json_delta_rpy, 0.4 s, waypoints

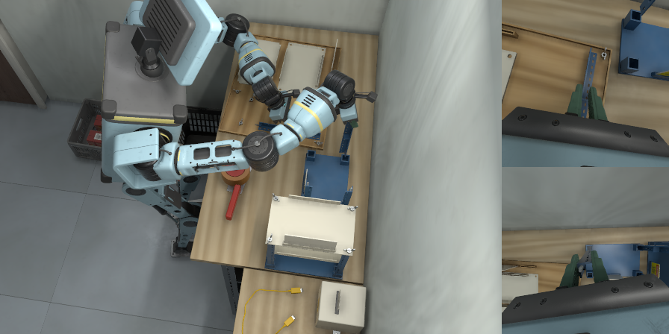R 679 -118 287, 34 -4 -94, -4 -100 3, 22. L 506 30 73, 50 -16 -85, -31 -95 0, 13. Base. Camera 298 -1035 1778, 2 46 -89, 100 -8 -2

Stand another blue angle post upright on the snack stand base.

{"right": {"position": {"x": 16.9, "y": -8.5, "z": -15.1}, "rotation": {"roll": 1.8, "pitch": 0.1, "yaw": -10.8}, "grip": 0.00}, "left": {"position": {"x": 0.0, "y": 0.3, "z": 0.4}}, "base": {"forward": 0.0, "left": -0.2, "turn_left": 0.0}}
